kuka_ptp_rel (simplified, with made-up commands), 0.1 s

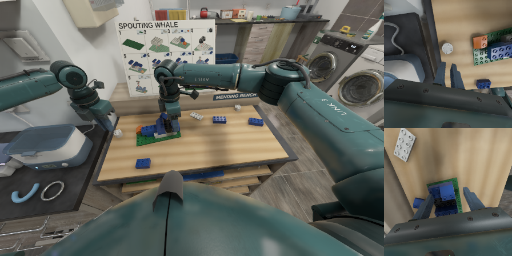R joints 89 9 -93 77 -90 86 -30, 490 15 81, 0 0 -100, -99 -14 0, 71. L joints 92 53 -94 98 91 -87 25, 480 270 96, 0 0 -100, -33 -94 0, 13. Torso joints 398. Base. Head -7 48. Camera 107 -10 464, 66 -9 -74, -13 -99 0

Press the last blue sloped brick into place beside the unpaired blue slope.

R: PTP_REL {A1 0.59, A2 1.88, A3 0.33, A4 1.75, A5 0.41, A6 0.53, A7 -2.15}
R: GRIP(73.4)
L: PTP_REL {A1 -0.14, A2 -2.10, A3 0.23, A4 -1.33, A5 -0.02, A6 -0.12, A7 0.77}
